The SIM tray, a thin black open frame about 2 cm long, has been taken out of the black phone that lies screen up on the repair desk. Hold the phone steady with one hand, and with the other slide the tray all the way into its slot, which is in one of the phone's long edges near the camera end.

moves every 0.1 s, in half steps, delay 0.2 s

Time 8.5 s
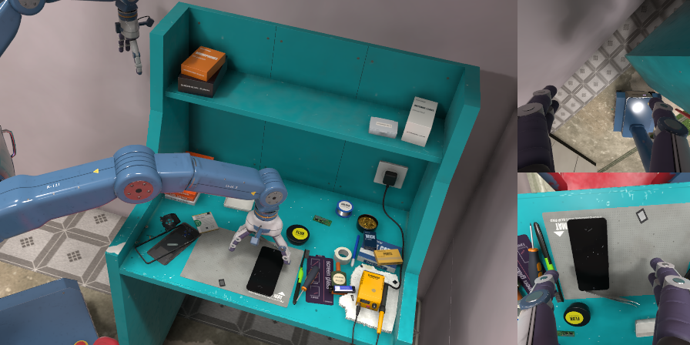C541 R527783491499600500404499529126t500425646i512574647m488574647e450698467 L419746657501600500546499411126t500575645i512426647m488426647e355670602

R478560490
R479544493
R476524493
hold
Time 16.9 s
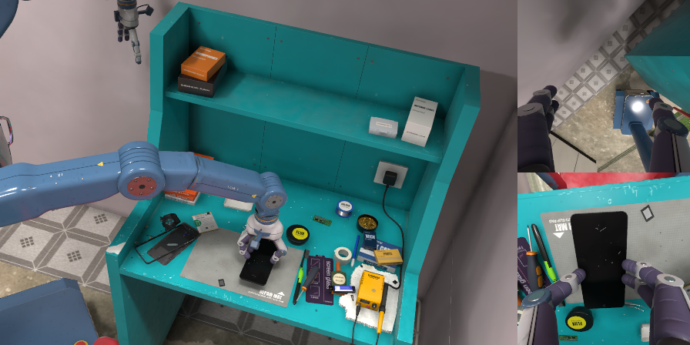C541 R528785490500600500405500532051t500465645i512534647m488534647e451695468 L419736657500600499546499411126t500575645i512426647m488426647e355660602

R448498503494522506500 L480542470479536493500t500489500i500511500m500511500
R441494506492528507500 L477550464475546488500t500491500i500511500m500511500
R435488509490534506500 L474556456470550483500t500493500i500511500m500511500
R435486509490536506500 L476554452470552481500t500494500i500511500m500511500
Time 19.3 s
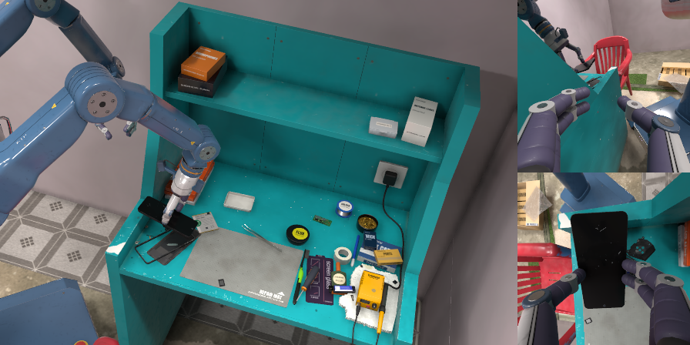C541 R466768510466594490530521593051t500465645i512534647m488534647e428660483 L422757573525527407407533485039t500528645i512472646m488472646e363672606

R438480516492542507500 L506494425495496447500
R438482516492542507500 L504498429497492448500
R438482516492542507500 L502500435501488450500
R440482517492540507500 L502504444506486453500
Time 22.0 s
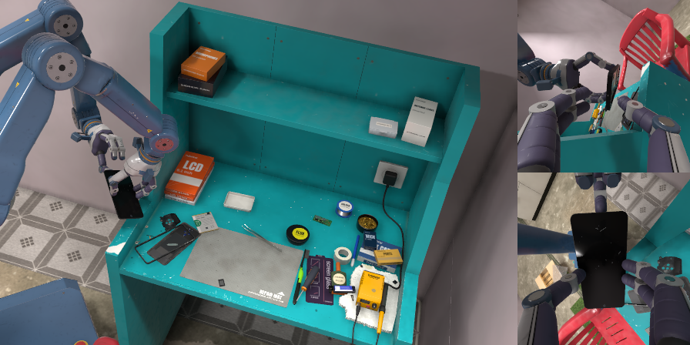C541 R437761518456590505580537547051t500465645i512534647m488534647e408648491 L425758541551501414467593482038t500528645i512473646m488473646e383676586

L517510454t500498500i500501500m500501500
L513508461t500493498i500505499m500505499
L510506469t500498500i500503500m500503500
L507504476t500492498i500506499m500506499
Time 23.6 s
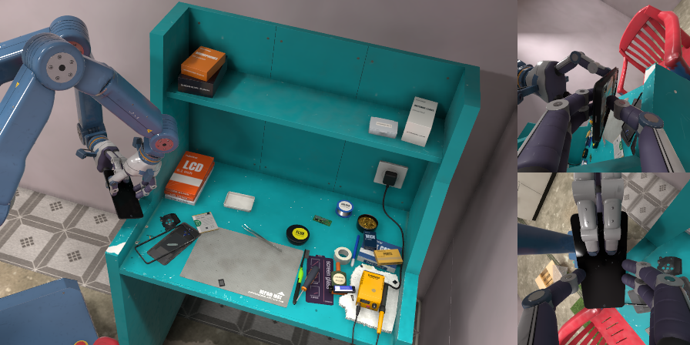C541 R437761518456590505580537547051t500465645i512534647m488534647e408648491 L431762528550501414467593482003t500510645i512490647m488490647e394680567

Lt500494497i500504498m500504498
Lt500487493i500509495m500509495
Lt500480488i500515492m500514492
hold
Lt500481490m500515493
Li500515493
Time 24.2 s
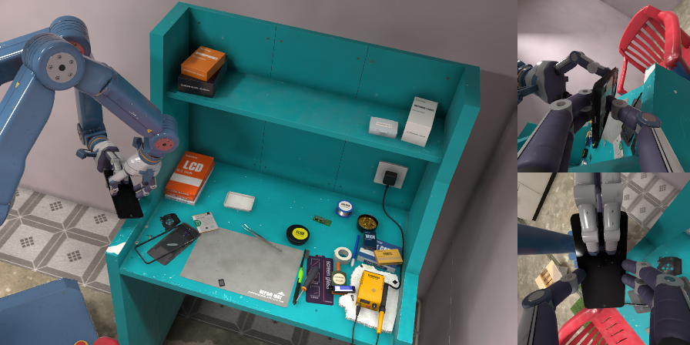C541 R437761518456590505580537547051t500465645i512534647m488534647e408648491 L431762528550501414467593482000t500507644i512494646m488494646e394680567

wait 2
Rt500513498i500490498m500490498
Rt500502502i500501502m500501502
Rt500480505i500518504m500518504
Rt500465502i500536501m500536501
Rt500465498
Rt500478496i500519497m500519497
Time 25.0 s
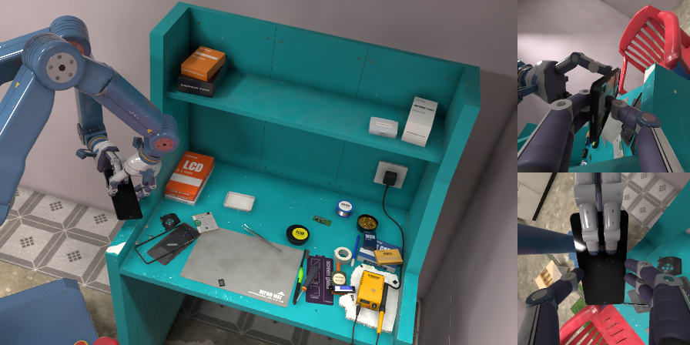C541 R437761518456590505580537547071t500456650i512544650m488544650e408648491 L431762528550501414467593482000t500507645i512494646m488494646e394680567

Rt500490497i500510497m500510497
Rt500497499i500506498m500506498
Rt500497499
R502490497t500510499i500489499m500489499
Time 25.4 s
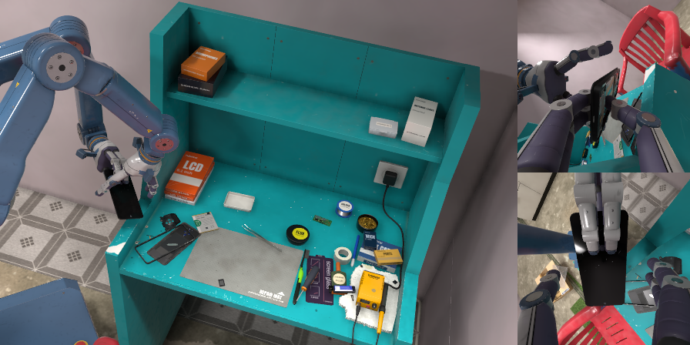C541 R437761518456590505580537547126t500427646i512571647m488571647e408648491 L431762528550501414467593482000t500507645i512494646m488494646e393680567

R517474494499502497500t500511500m500489500
R543468481498506495500t500511499i500489499m500489499
R570478461497510489500t500508499i500489499m500489499
R589502444494516485500t500506500i500488500m500489500
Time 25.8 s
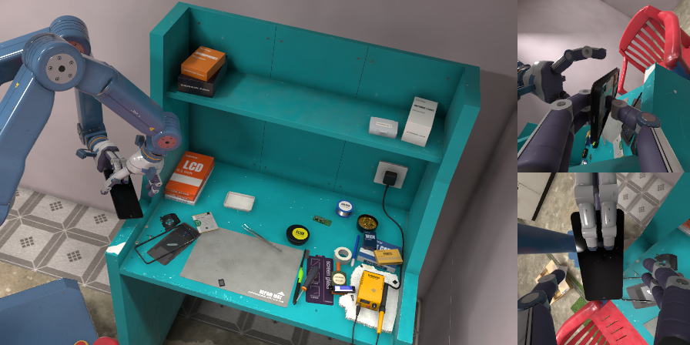C541 R440758518457590505581536546109t500436646i512562647m488563647e409647489 L431762528550501414467593482000t500507645i512494646m488494646e394680567

R594530436492518482500t500506500i500487500m500488500
R593550433491520479500t500506500i500487496m500487497
R589556435492520477500t500507500i500487492m500488494
R590556434492520477500t500508500i500486485m500486486
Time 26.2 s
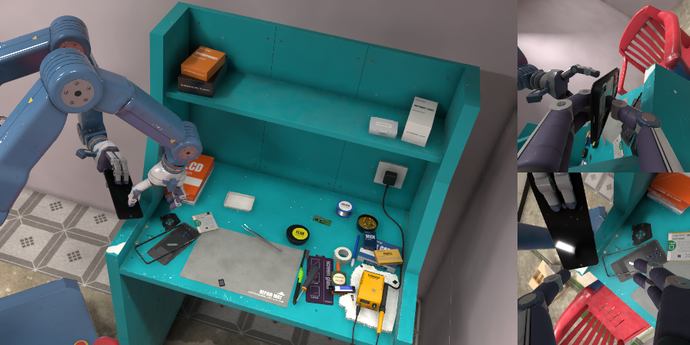C541 R459760506466594506589530535088t500444646i512548646m488549646e421647474 L431762528550501414467593482000t500507645i512494646m488494646e394680567

R591554432492520477500t500509499i500488488m500488487
R592556430491522479500t500509495i500490493m500489491
R592556430491522479500t500510491i500490498m500490497
R591556432492522477500t500510487i500494499m500494499
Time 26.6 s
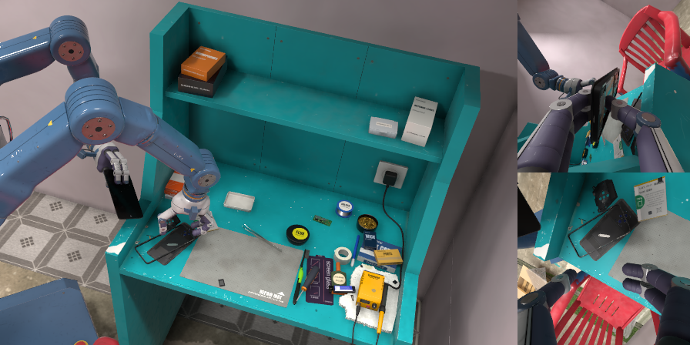C541 R478772493481598505596518521060t500454645i512530632m488531633e433655462 L431762528550501414467593482000t500507645i512494646m488494646e393680567

R588554433492520477500t500512488i500495499m500494499
R577548438493518480500t500510493i500497500
R556536449493514484500t500507497m500497500
R533522466494510490500t500505499
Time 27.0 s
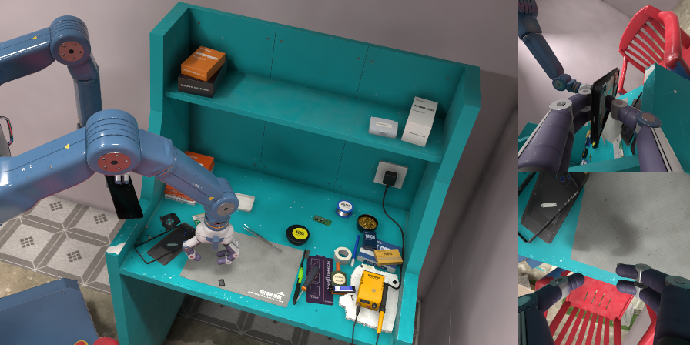C541 R497783480494600503600506506037t500468631i512523630m488523631e443666453 L431762528550501414467593482000t500507645i512494646m488494646e393680567

R513506482t500506500
hold
hold
R495498497
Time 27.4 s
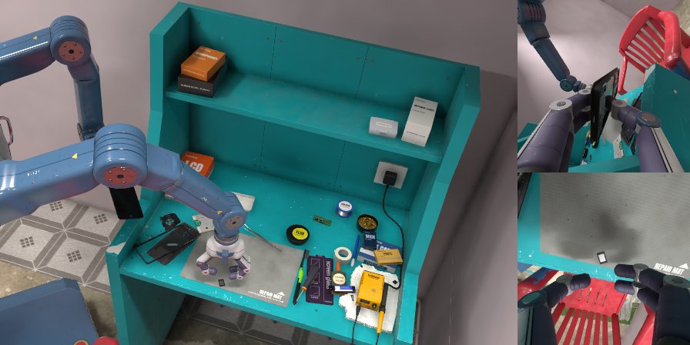C541 R504788475500600500600500500028t500476629i512521631m488521631e446672451 L431762528550501414467593482000t500507645i512494646m488494646e394680567

hold
hold
hold
R497496494
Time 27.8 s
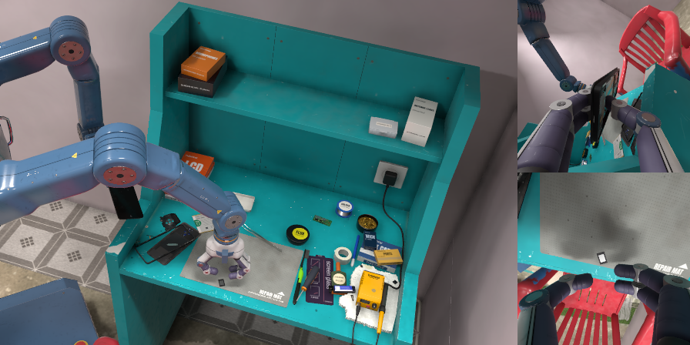C541 R504788475500600500600500500026t500478630i512521631m488521631e446671451 L431762528550501414467593482000t500507645i512494646m488494646e394680567

hold
R499496493
hold
R496498495
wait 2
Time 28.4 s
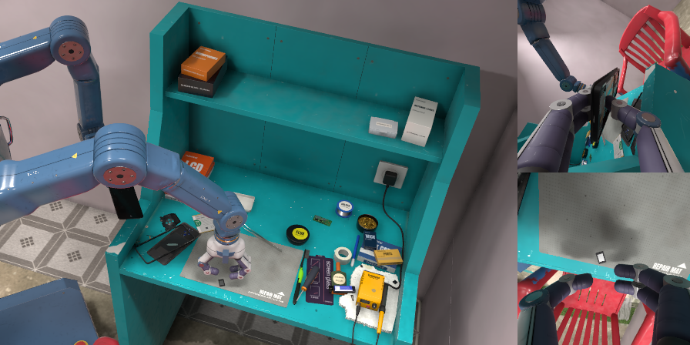C541 R504788475500600500600500500026t500478630i512521631m488521631e446672451 L431762528550501414467593482000t500507645i512494646m488494646e394680567

R497506494
R498518492
R498534492
R496542491
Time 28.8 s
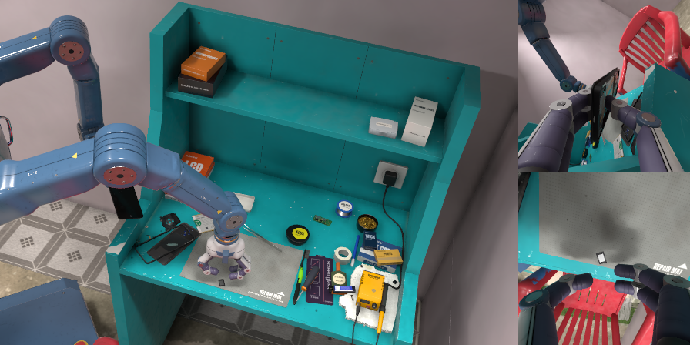C541 R504788475500600500600500500026t500478630i512521631m488521631e446672451 L431762528550501414467593482000t500507645i512494646m488494646e394680567

R496540491
R498532492
R497524494
R496516495
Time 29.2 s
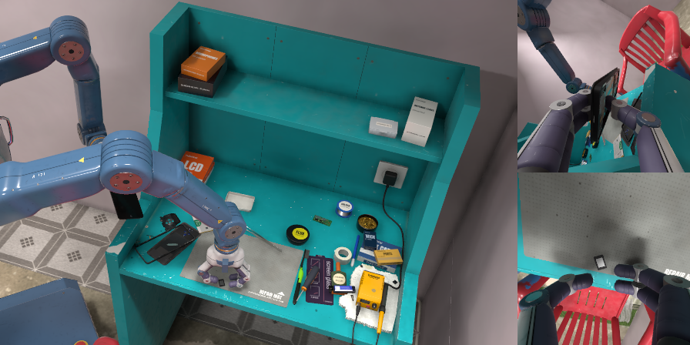C541 R504796474500600500600500500026t500478630i512521631m488521631e449677453 L431762528550501414467593482000t500507645i512494646m488494646e394680567

R494508494
hold
R494498494498500499500
hold
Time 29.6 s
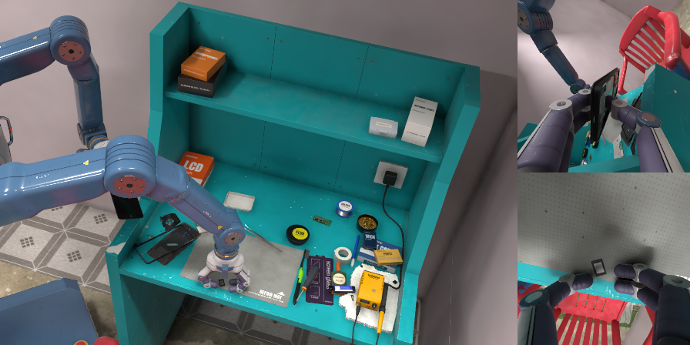C541 R504800474500600500600500500026t500478630i512521631m488521631e450680454 L431762528550501414467593482000t500507645i512494646m488494646e394680567

hold
hold
Lt500482491i500516492m500515492
R493500496
hold
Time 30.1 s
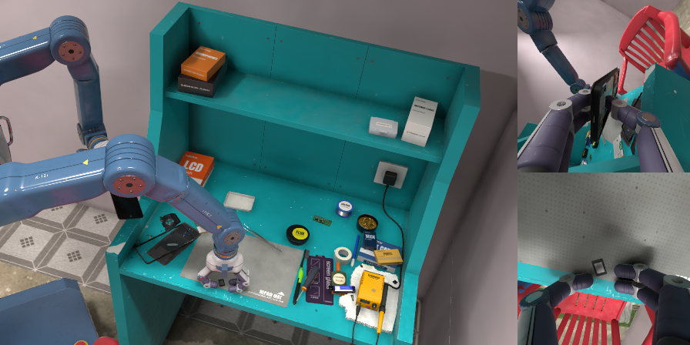C541 R504800474500600500600500500026t500478629i512521631m488521631e450680454 L431762528550501414467593482000t500507645i512494646m488494646e394680567

R493498496
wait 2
Rm500501500
hold
Rt500503500i500495500m500495500
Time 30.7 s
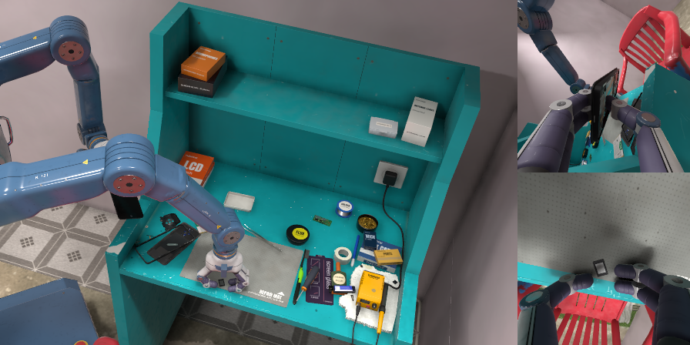C541 R504800474500600500600500500026t500478629i512521631m488521631e450680454 L431762528550501414467593482000t500507645i512494646m488494646e394680567

Rt500504500m500495500
Rt500504500i500495500m500495500
Rt500503500i500495500m500495500
R498500495t500503500i500495500m500495500
Rt500503500i500495500m500495500
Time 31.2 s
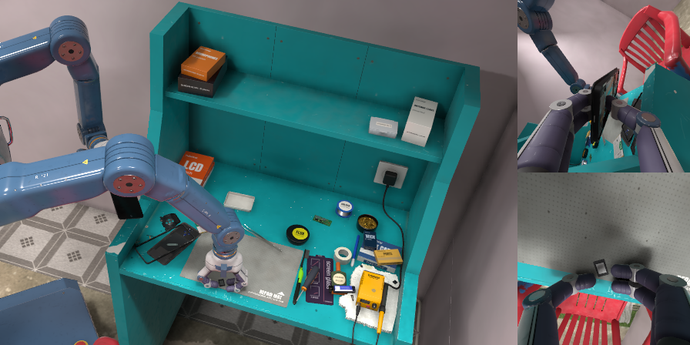C541 R504800474500600500600500500018t500482629i512516631m488516631e449680454 L431762528550501414467593482000t500507645i512494646m488494646e394680567

Rt500504500i500495500m500495500
R496498495t500504500i500495500m500495500
Rt500504500i500495500m500495500
R496500495t500499500i500500499m500495500
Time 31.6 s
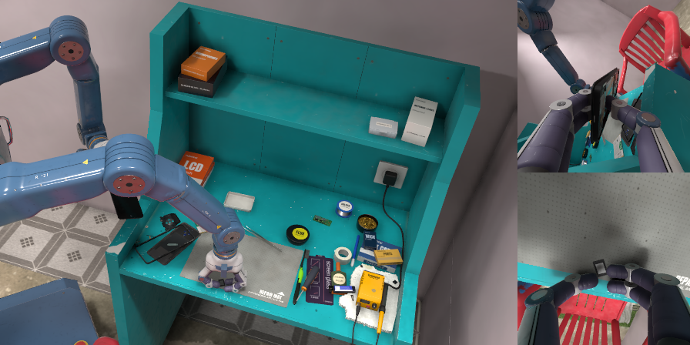C541 R504800474500600500600500500009t500485629i512511630m488511631e450680454 L431762528550501414467593482000t500507645i512494646m488494646e394680567

Rt500501499i500499499m500500499
Rt500503498i500497498m500500499
R497498494m500500499
Ri500496499
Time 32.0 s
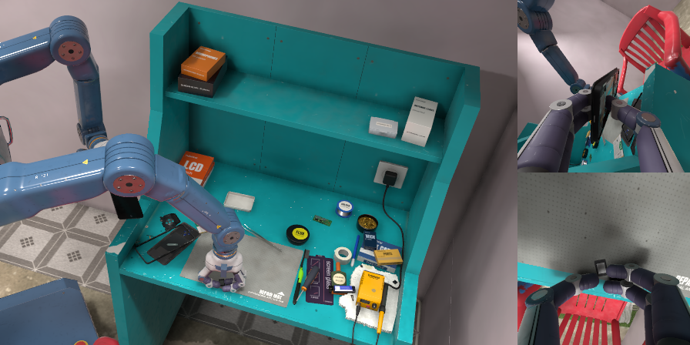C541 R504800474500600500600500500006t500485629i512511630m488507630e450680454 L431762528550501414467593482000t500507645i512494646m488494646e394680567

Rt500504499
R496500495m500499500
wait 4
R497498494
hold
hold
R496490495
R497480496
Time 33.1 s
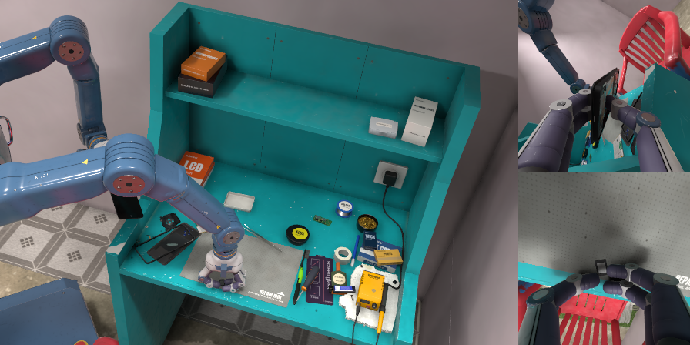C541 R504800474500600500600500500005t500486630i512512631m488506630e449680454 L431762528550501414467593482000t500507645i512494646m488494646e394680567

R497468496t500504498i500494498m500499500
R496460495
R497458494
R495464493
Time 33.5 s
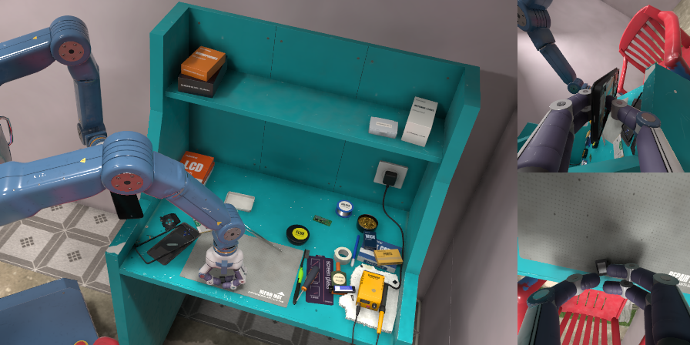C541 R504796474500600500600500500005t500487630i512512632m488506630e449678453 L431762528550501414467593482000t500507645i512494646m488494646e394680567

R496478495
R496490495
hold
hold
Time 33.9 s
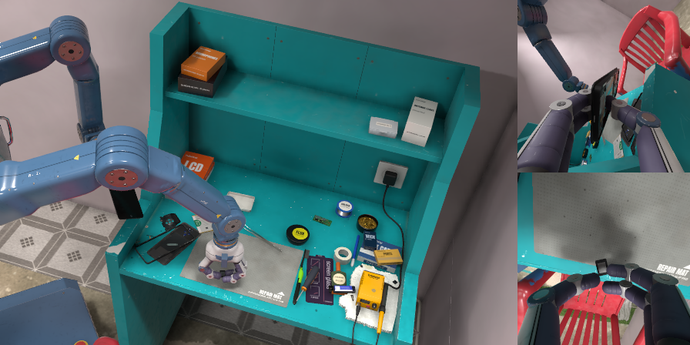C541 R504791474500600500600500500005t500487630i512512632m488505630e447673451 L431762528550501414467593482000t500507645i512494646m488494646e394680567

Rt500503498i500493496m500498500
hold
hold
Rm500498500
Ri500494496
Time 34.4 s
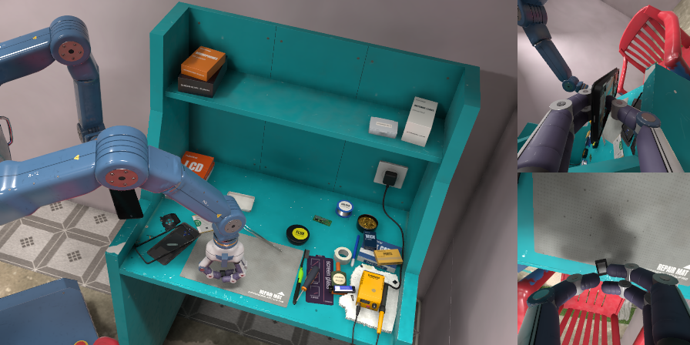C541 R504790474500600500600500500004t500486630i512512632m488504630e447673451 L431762528550501414467593482000t500507645i512494646m488494646e394680567

Rm500498500
hold
hold
hold
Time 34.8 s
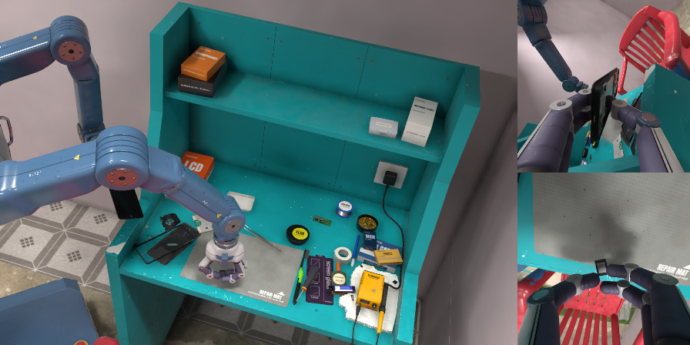C541 R504791474500600500600500500003t500486630i512511632m488502630e447673451 L431762528550501414467593482000t500507645i512494646m488494646e394680567

R483486509502506501500
R468472524503512504500
R447454541506522506500
R428440551508528509500
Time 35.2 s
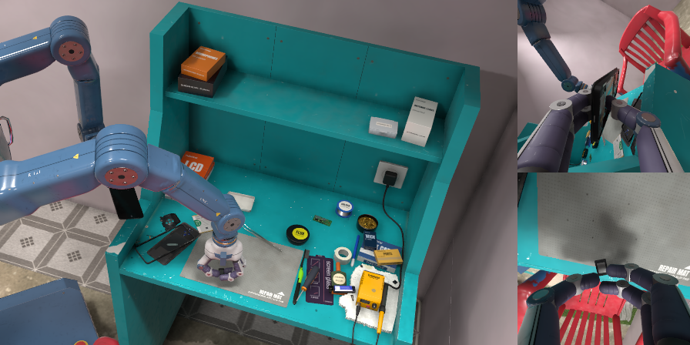C541 R502789476499600501600501498003t500486630i512511632m488501630e446672451 L431762528550501414467593482000t500507645i512494646m488494646e394680567

R415432553508534511500
R409432547506536515500
R404434540503538515500
R399436533500538516500
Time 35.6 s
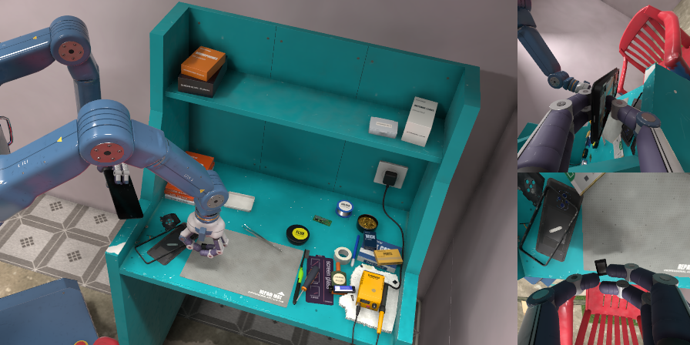C541 R488777487494600506597507478003t500486630i512511632m488501630e439661454 L431762528550501414467593482000t500507645i512494646m488494646e394680567

R392436524500542516500
R388438515497544517500
R387442505496546516500
R385448500493548517500
